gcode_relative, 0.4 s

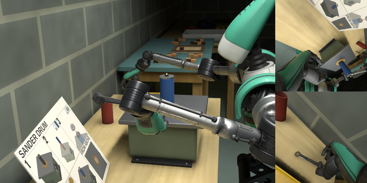R 735 -474 64, 0 -1 -100, 98 20 0, 11, tips 17 29 106, 17 67 107, 6 43 74, -10 40 65, -22 39 59. L 435 349 278, -9 -100 0, 1 0 100, 19, tips 15 -23 124, 15 -71 125, 6 -44 74, -10 -40 66, -21 -39 60. Base. Camera 237 1272 633, 24 -92 -30, -97 -24 -4

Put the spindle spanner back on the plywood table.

T1 G91 G1 X-33.9 Y31.0 Z65.5 A0.0 B0.0 C0.0 S14.3
T2 G91 G1 X0.0 Y0.0 Z0.0 A0.0 B0.0 C0.0 S19.2
